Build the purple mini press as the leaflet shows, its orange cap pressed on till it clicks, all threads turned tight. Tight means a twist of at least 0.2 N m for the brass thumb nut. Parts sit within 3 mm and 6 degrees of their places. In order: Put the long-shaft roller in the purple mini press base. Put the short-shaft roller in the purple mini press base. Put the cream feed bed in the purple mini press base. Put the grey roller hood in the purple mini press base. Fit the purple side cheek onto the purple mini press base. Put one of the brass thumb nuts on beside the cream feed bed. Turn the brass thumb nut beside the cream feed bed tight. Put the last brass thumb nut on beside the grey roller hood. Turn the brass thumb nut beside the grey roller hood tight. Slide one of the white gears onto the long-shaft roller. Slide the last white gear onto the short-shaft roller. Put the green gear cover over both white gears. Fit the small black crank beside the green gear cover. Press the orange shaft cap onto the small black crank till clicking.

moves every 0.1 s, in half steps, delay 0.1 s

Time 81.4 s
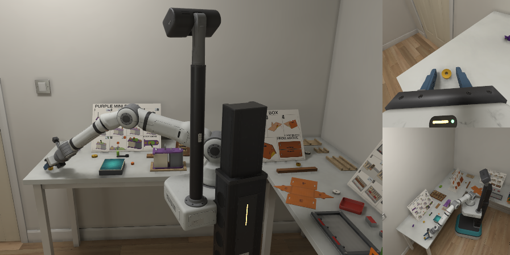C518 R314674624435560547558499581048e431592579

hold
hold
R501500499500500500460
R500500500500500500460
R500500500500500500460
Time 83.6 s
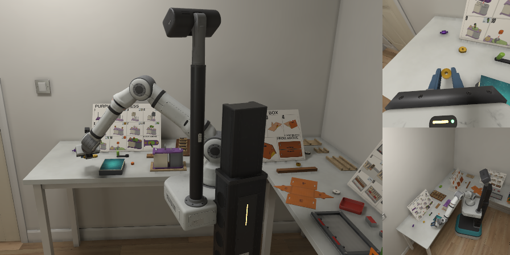C518 R366658631466560572591501542024e451554575

R637474514500540500500
R637472514500540500500
R637472514500540497500
R637472514500540497500
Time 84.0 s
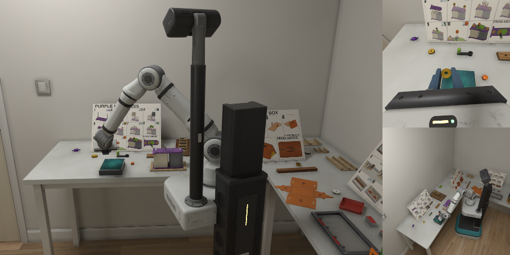C518 R394652634486560579599501517024e461544574

R638472513499540499500
R638470513500540500500
R637470511501540499500
R634470511500540497500
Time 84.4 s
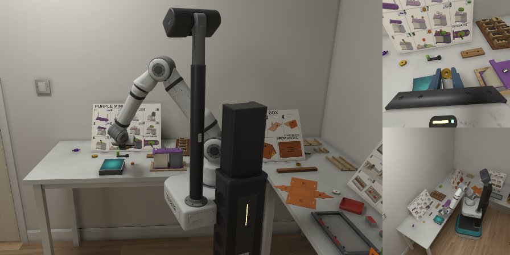C518 R422646636508560580599501489024e472535575

R627470509499538499500
R617474508499534499500
R599486506501528499500
R576496505501522499500
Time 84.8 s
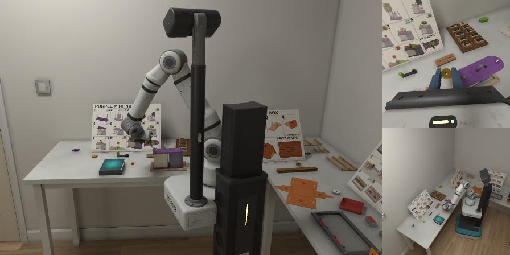C518 R448641638527560575594500466024e483529576

R548508504499516499500
R525512501
R508510500500504500500
hold
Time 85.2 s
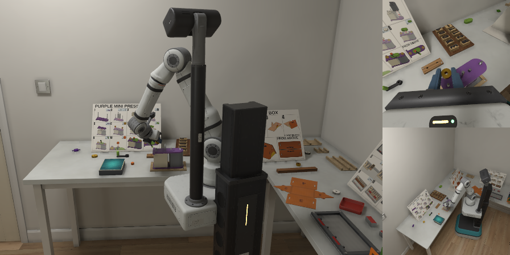C518 R456642639534560572590500457024e483529577

hold
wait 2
R499500499
R497500494
R497502491
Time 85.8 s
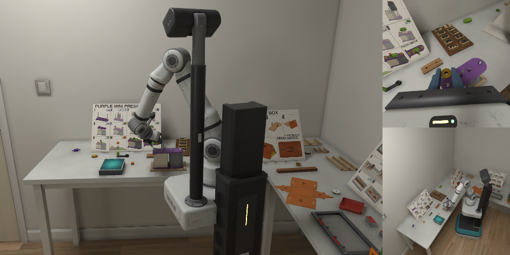C518 R456643638535560572590500457024e483529577

R496502490
R495502491
R495502491
R497504491
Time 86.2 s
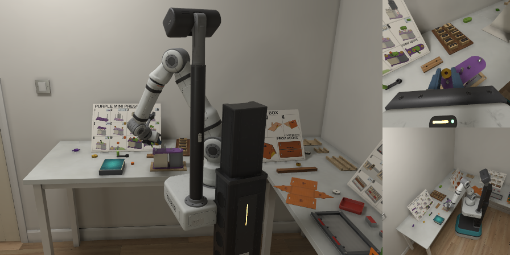C518 R455643636535560572590500457024e482530576

R497506491
R496506493
R496506493
R497506494
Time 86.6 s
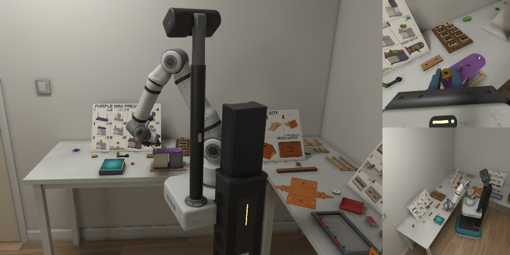C518 R454644635535560572590500457024e481530576

R499508496
R499508499
R499508499
R499508499
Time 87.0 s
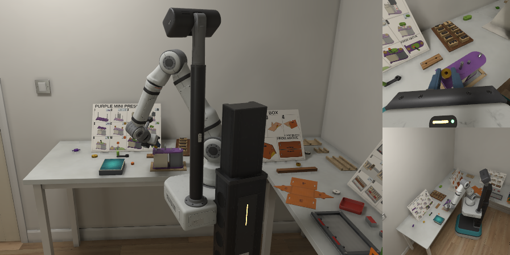C518 R454646634535560572590500457024e479531576

R500506500
R500506500
R500506500
R500506500
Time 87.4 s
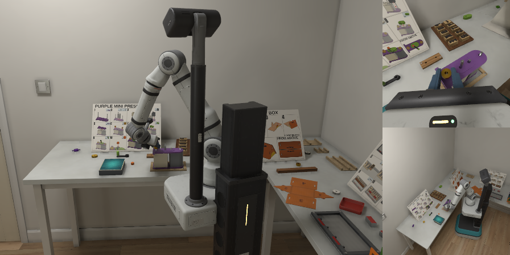C518 R454648634535560572590500457024e478532576

R500506500
R500508500
R500510500
R500500500
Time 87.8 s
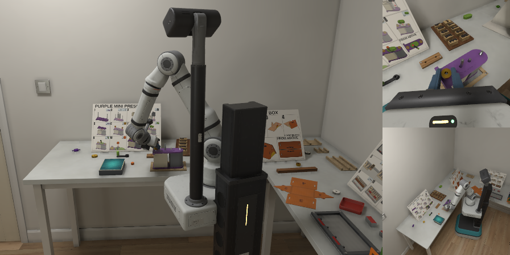C518 R454648634535559573590500457024e477532577

hold
hold
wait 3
R501500501500500500514
hold
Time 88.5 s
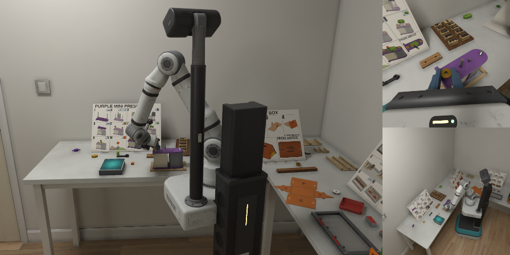C518 R454648634535560572590500457024e477532577

hold
hold
hold
R500498500494500503500
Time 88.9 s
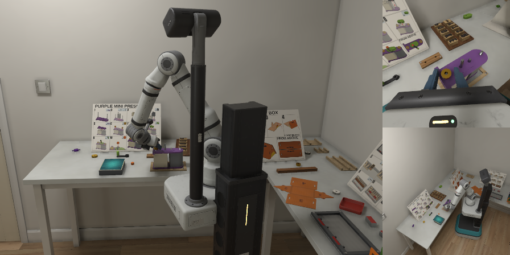C518 R454648634535560572590500457038e477532577

R499500499484500507500
R499500499476500512500
R500500497467500515500
R500500497458500520500
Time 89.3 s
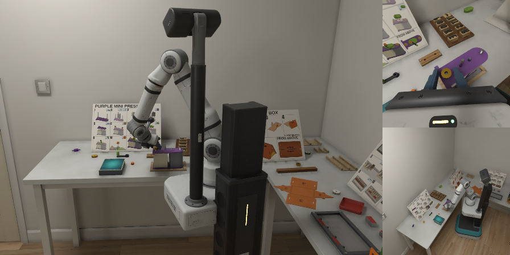C518 R454649634531570564590500456038e485529577

R499500496453500523500
R499498496450500525500
R497498497450500525500
R497498497453500523500
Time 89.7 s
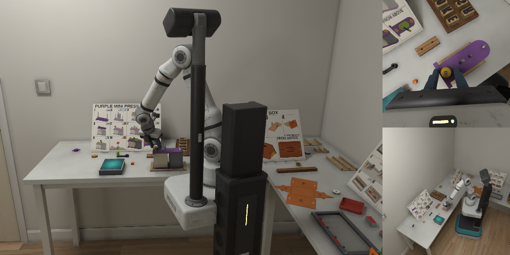C518 R454649633518592535590499456038e497524580

R497500497457498521500
R497504497464498517500
R500504500473500515500
R500508500481500509500
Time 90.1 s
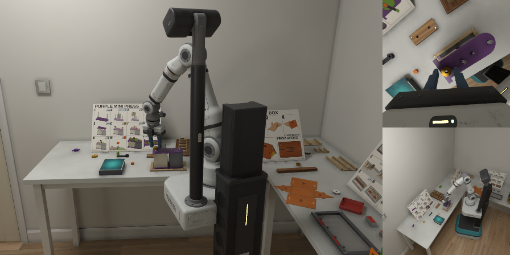C518 R454649633505600508590499457038e500525584

R500508500489500505462
R500506500494500503500
hold
hold
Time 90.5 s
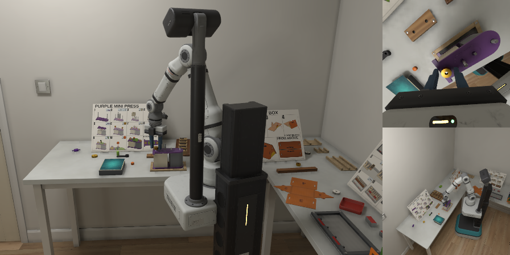C518 R454650633501600500590499457030e500525586

hold
hold
hold
hold
R500500500500548500500
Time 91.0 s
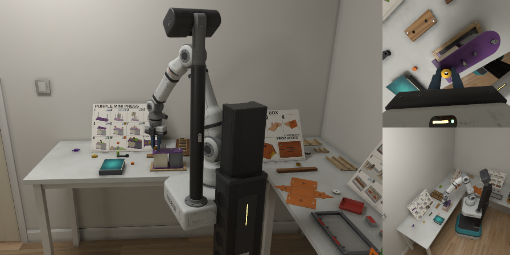C518 R454650633501600500590499457024e500525586

R500500500500596500500
R500500500500620500500
R500500500500620500500
R500500500499622501500
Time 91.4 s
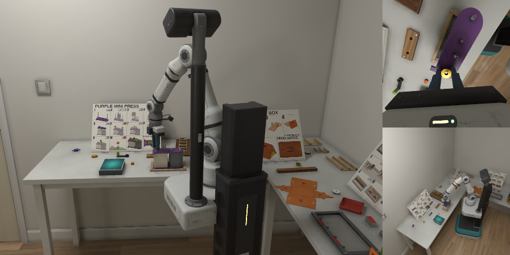C518 R454650633501600500535500406023e500525586

R499500501499622501500
R499500501500622500500
R500500500500620500500
R500500500500622500500
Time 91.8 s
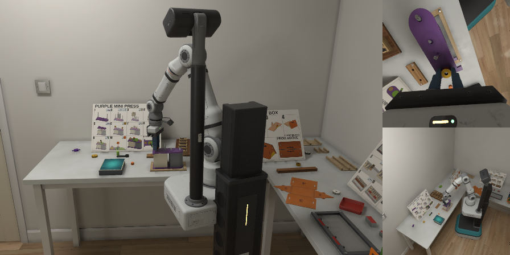C518 R454651633501600500451500413023e500525587

R500500500500622500500
R500500500501622501500
R501500501501622501500
R501500501500622500500
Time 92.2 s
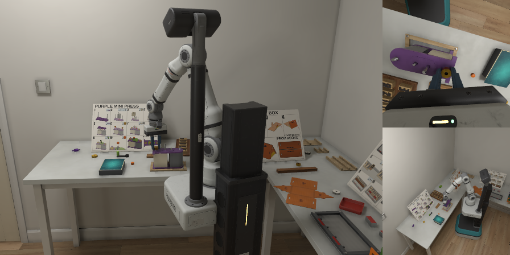C518 R454651632501600500402501482023e500525586

R501500501500622500500
R501500501500620500500
R501500501500620500500
R501500501501622501500
